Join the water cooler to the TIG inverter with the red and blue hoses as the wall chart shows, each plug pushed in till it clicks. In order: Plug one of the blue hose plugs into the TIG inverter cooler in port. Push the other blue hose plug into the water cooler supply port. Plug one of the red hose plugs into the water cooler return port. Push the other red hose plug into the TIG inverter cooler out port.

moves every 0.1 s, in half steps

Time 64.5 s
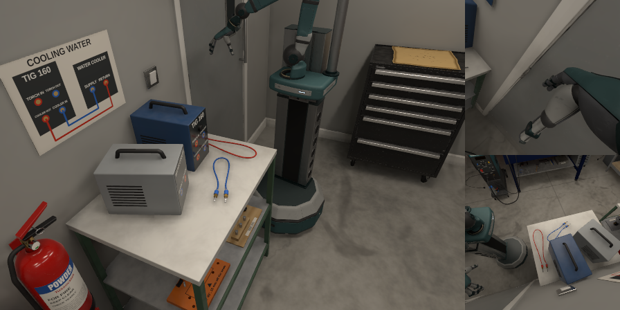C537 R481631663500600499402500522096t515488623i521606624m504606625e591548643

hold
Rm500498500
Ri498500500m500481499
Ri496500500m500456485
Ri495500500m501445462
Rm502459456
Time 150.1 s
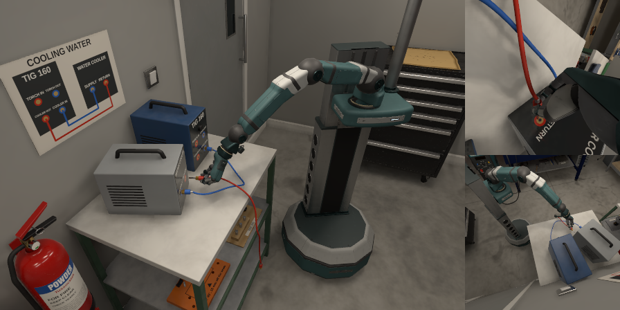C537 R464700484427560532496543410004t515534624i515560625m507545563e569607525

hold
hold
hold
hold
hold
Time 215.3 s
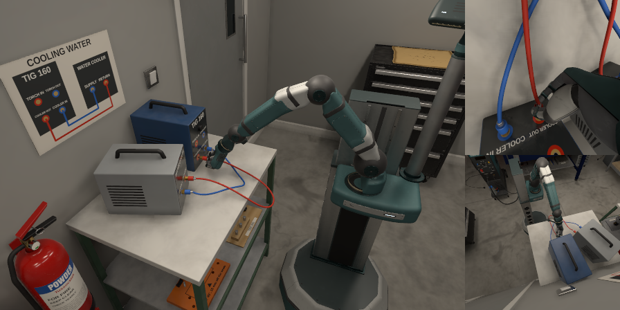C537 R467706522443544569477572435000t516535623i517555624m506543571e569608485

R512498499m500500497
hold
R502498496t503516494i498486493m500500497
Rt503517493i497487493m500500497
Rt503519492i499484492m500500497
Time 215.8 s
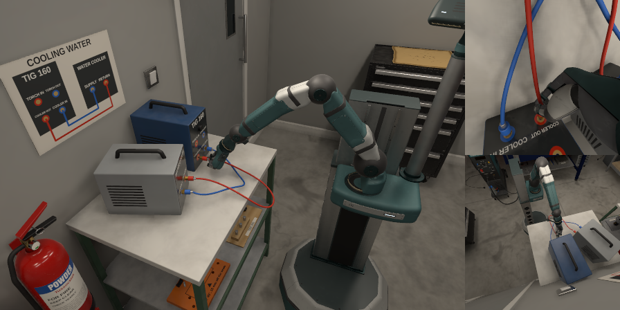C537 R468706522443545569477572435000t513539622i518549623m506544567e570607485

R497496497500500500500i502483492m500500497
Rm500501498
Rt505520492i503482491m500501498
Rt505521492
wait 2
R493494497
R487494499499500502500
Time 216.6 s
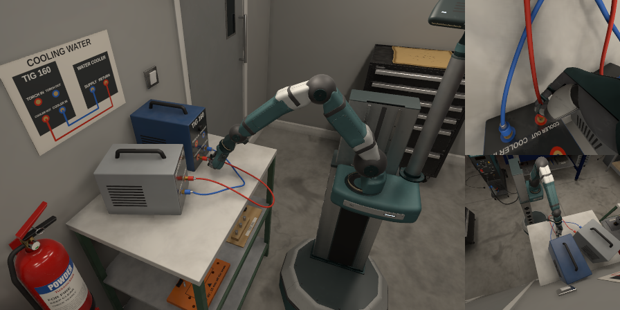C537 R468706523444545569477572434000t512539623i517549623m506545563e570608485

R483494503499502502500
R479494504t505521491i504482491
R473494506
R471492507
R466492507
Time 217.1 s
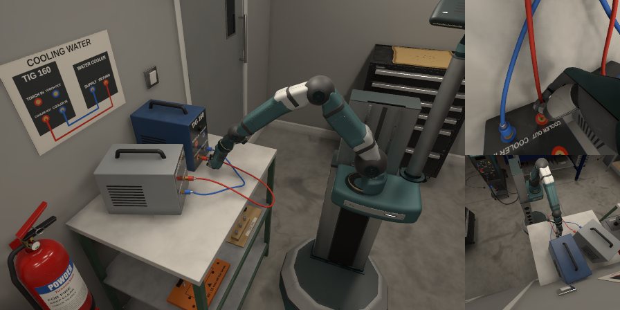C537 R467707523445546570476572434000t517541622i518547622m506545563e568609486

R465492509
R468490508t500519492
Ri503486493
hold
hold
Rt501524490
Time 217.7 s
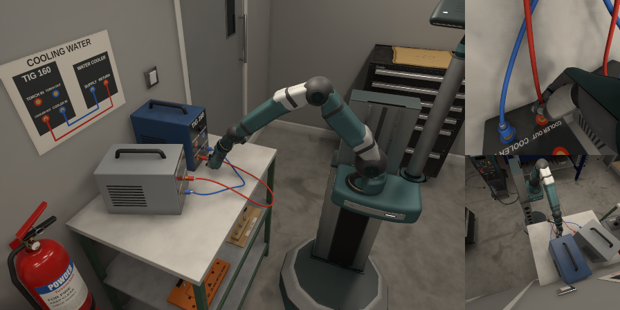C537 R466707523445546570477572434000t518536624i518544621m506545563e568610486

R475488506i503486493
R487488501t501525490
R497486497t500522491i502488494m500500501
R503488493t499510496i500500499m500498503
R507488490t498493501i498513502m500499507
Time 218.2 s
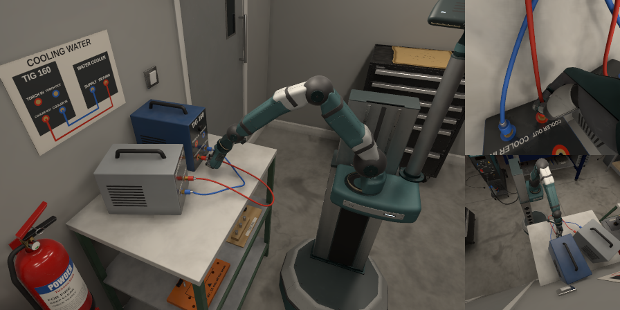C537 R466707524444545570476572434000t517541623i518548623m506544564e569609486

R509486489t498487501i497518502
R508486488t497486502i497517502m500500505
R504490491t499491501i498512500
R502494496t500497500i500504500m500500502
R501496498500500500500i500499500m500500502
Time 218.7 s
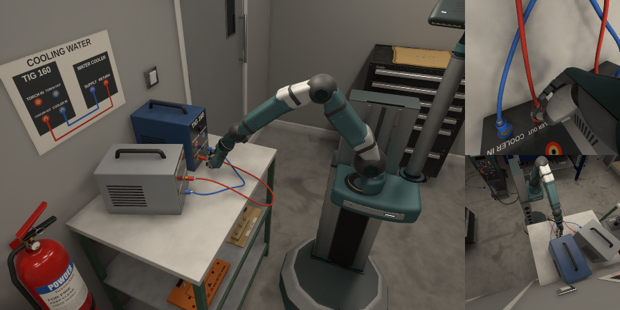C537 R468704522444545569476571434014t515527624i515569625m506543571e571607485

Rt500501500i500497500m500500502
Rt500505500i500496500m500500502
Rt500504500i500495500
Rt500504500i500495500
Rt500503500i501495500
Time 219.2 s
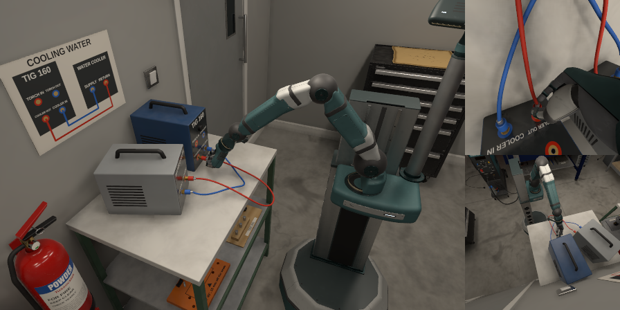C537 R468704521444545569476571434007t515531624i515564625m506543574e571607485

Rt500503500i501495500
Rt500503500i501495500
Rt500503500i499500500
Rt500503500
Rt500504500
hold
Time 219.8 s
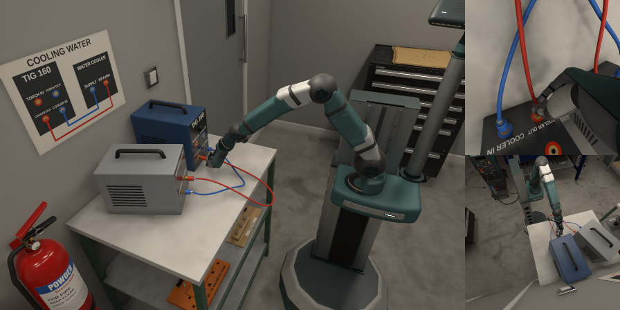C537 R468704522444545569476571434000t516538624i515561626m506543574e571607485

Rt500501500i501495499
Rt500509497i502487496m500500498
Rt501511496i503485495m500500497
Rt500506498i501491498m500500497
Rt500503499i501494499m500500497
Ri501494498
R499500502t500505499i501493498
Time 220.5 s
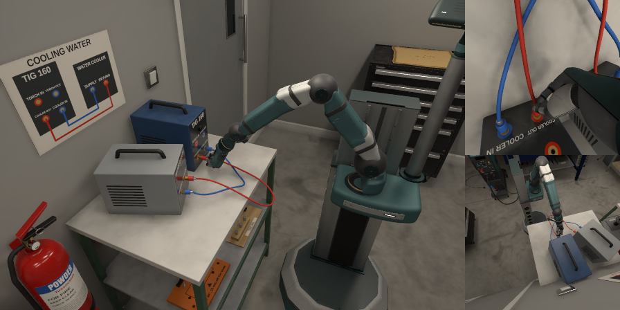C537 R468704521444545569476571434000t515540624i516557625m507543569e571607485

hold
hold
Rm500500501
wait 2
Rt500504499
Rt500498500i500499499m500500502
Rt500491500i500505499
Rt500489500i499507500m500500502
Ri499507500m500500502
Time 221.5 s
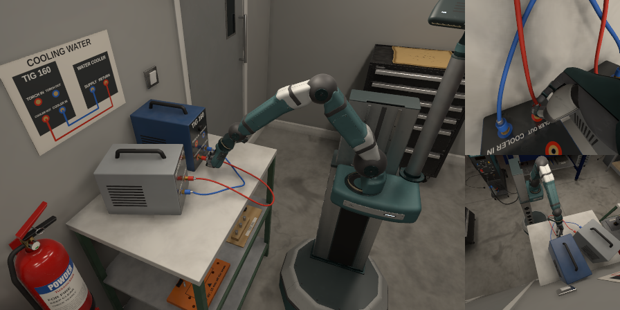C537 R467704522444545569476571434004t515533624i516561625m507543572e571607485

Rm500500502
Ri500502500
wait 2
R502502501
R501504503
R503506503
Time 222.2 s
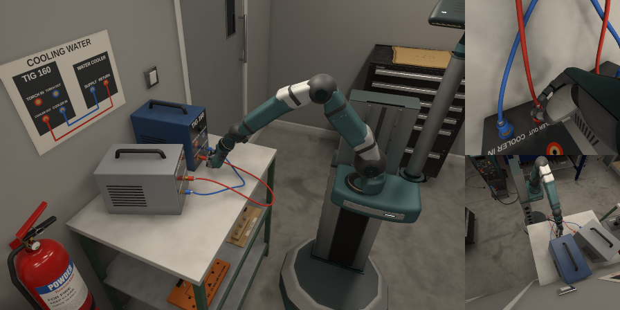C537 R468705522444545569476571434010t515529624i515565625m507543574e570607485

R501504503
hold
R500500500
Rt500505500i500496500
hold
Ri500495500
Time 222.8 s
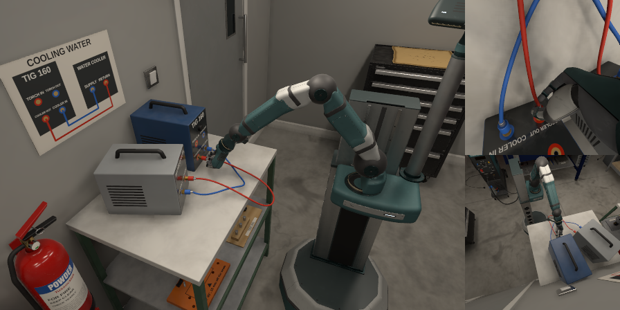C537 R468705522444545570476571434007t515531624i515563625m507543574e570607485

Rt500504500i501495500
Rt500503500i501495500
Rt500503500i501495500
Rt500504500i499500500
hold
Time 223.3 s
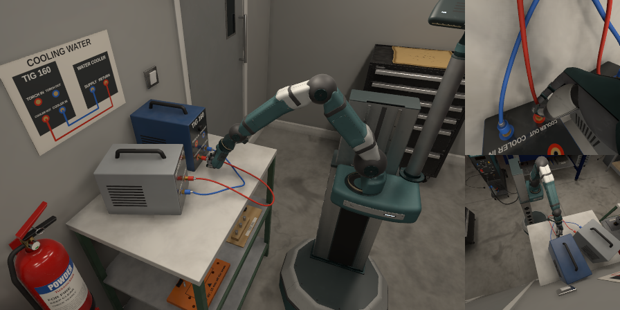C537 R468705522444545570476571434000t516536624i516559626m507543574e570607485

Rt500505500i500501499
Rt499505500
Rt499505500
Rt500506500
Rt500507499
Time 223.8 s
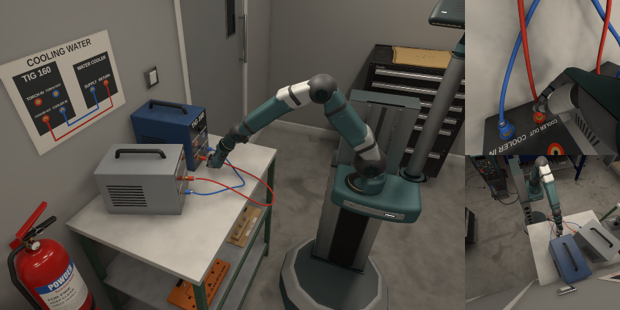C537 R468705522444545570476571434000t515540626i516561626m507543574e570607485

R497502501t500507497i500494498
Rt500508497i501492498m500500498
Rm500500497
hold
Rm500500498
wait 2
Rt500507497i501494498
R497500503t500501498i500498499m500500501
Rt500494499i500502500m500500502
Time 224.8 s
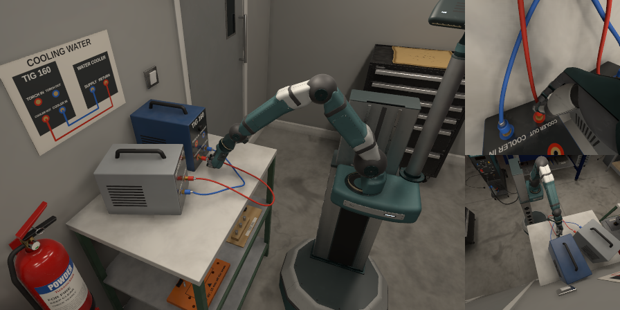C537 R468705522444545570476571434000t516539625i516559625m507544571e570607485

R497500501t499492499i499503500
Rt499492500i499503500m499500502
Rt500495500
R499500502t500498500m500500501
R495500502
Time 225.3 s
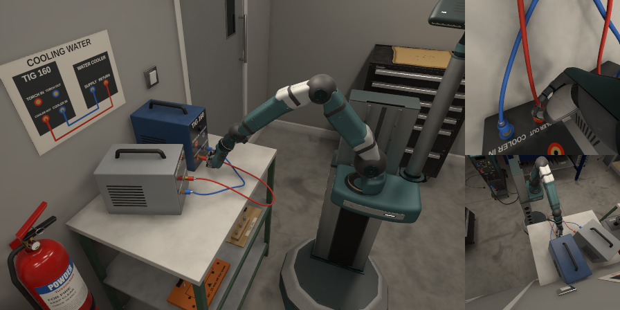C537 R467705522444545570476571434007t515531624i515562625m506544574e570607485

Rt500505500i500496500
Rt500504500
R500500500t500504500
Rt500504500i500501500
hold
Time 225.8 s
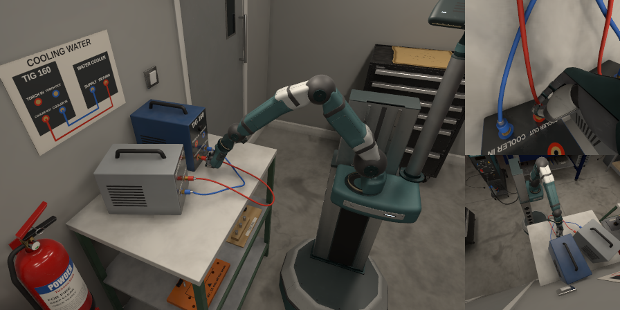C537 R467705522444545570476571434001t515536624i516560625m507544574e570608485

Rt500503500
Rt500504500
hold
Rt500503499i500496499
Rt501514495i502484495m500500498
Rt503523490i505475490m500500497
Rt503526487i505473487m500500497
Rm500500497
Rt503526488m500500497
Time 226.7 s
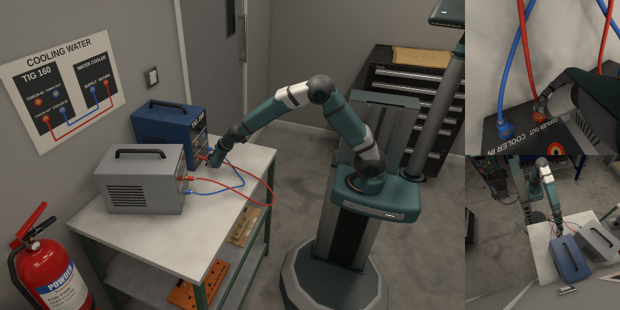C537 R467705523444545570476571434000t516540624i516559625m507544571e570608485

Ri505474488m500500497
Rm500500497
hold
Rm500500497
hold
Rm500500497
hold
R499500502
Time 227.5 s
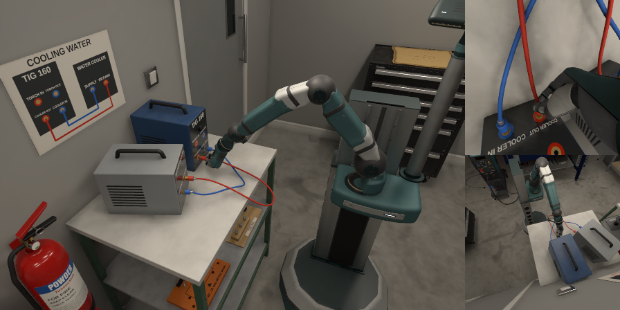C537 R467705523444545570476571434000t516540624i516559625m507544564e570608485

R495500502m500501499
R492498503
R489498504
R484496506
R482496507
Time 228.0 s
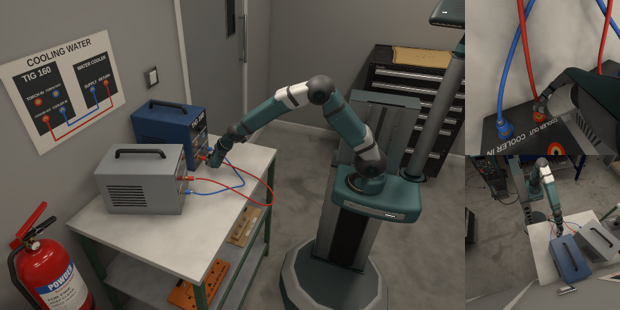C537 R466705523444545569476571434000t516540624i516559625m507545563e569608485

R479496508
R479496508
R479496508
R479496508
R479496508
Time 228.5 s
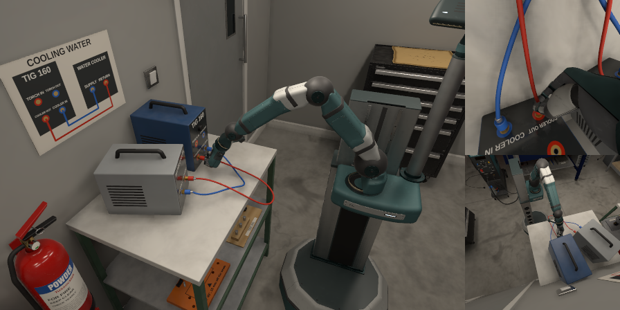C537 R465705523445546569477571434000t516540624i516559625m507545563e568609486

hold
hold
R486498507
R493500506
R501502503
R506502501
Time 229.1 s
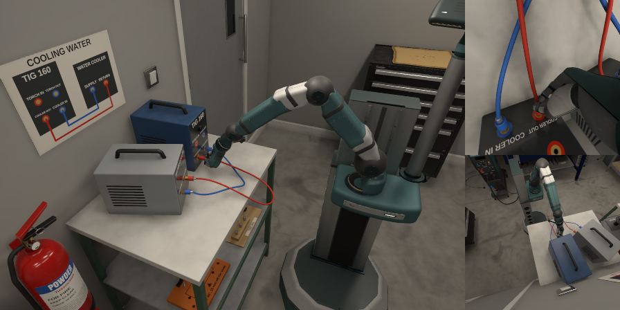C537 R465705523444545569476572434000t516540624i516559625m507545563e568609486

R509502500
R512502499
hold
R510502498
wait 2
R504502500t503523490i505476490m500500501
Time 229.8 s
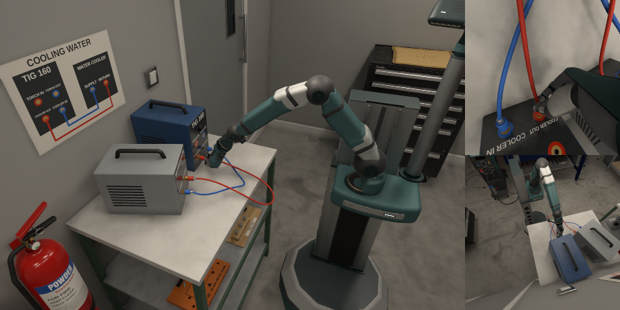C537 R465705523444544570475571435000t515540624i516559625m507545563e569608485

R499502502t501507496i502490496m499501503
R500500500t500490500i500506500m500497507
R500500500t500483500i500512500m500497508
Rt500483501i499513501m500499507
R503498497t500489501i499508501m500501504
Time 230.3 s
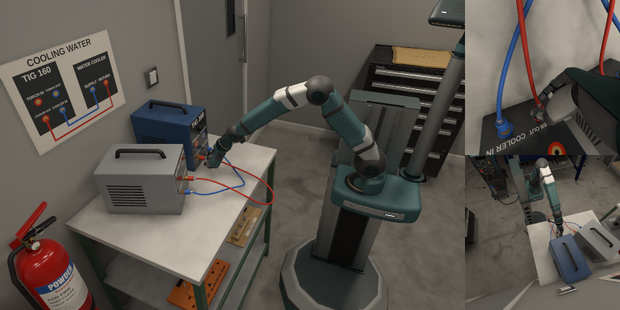C537 R465705523444545570476571434011t515529624i516567625m507542571e568609486

R506494492t500497500i500502500m500500502
R514486484500498500500m500500502
R522476475500496500500i500499500
R529466465500494500500
R540450450500494500500
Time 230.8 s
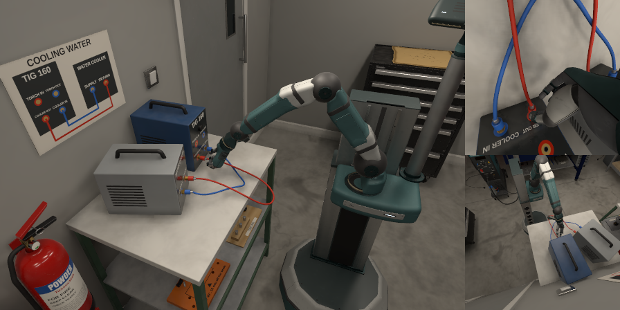C537 R470701518442545568477572434019t515523624i515571626m507543574e574604483

R548438441500492500500
R548438442500492500500
R540446450501492498500
R530460463499494497500
R521472472500496500500
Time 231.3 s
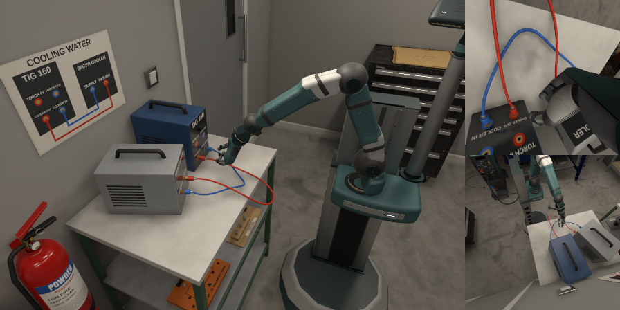C537 R481686504437545564482571432019t515523624i515571626m507543574e591595476

R511486485500498500500
hold
hold
hold
hold
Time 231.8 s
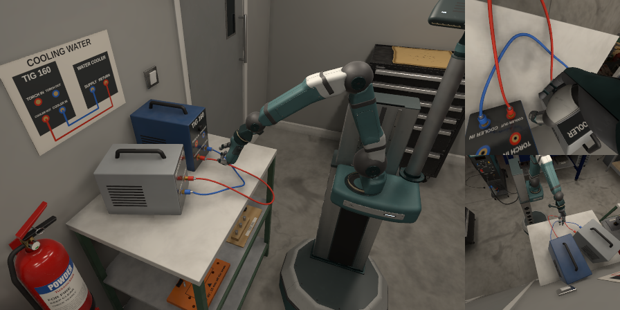C537 R482684502437545563483571432019t515523624i515571626m507543574e593594476

hold
hold
hold
hold
hold
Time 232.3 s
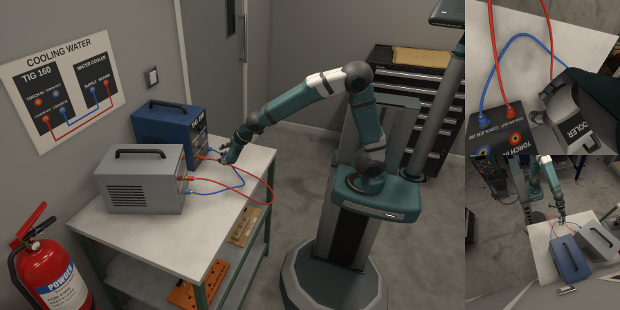C537 R482684502437545563483571432019t515523624i515571626m507543574e593594476

done
